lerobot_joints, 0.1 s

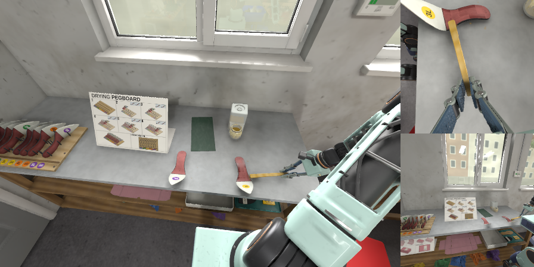R joints 44 52 0 104 35 41 4, 413 -228 40, 14 39 -91, 97 14 21, 13. Torso joints 407. Base. Head 6 49. Camera -2 142 761, 66 7 -75, 10 -99 0
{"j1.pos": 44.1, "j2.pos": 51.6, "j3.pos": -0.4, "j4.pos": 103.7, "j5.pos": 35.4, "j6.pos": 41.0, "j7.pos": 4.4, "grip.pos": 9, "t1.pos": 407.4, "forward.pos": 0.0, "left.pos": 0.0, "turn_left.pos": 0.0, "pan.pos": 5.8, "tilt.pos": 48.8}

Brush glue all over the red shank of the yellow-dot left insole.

{"j1.pos": 43.2, "j2.pos": 49.9, "j3.pos": 0.8, "j4.pos": 107.9, "j5.pos": 36.7, "j6.pos": 37.9, "j7.pos": 4.3, "grip.pos": 7, "t1.pos": 407.4, "forward.pos": 0.0, "left.pos": 0.1, "turn_left.pos": 0.0, "pan.pos": 5.6, "tilt.pos": 48.7}
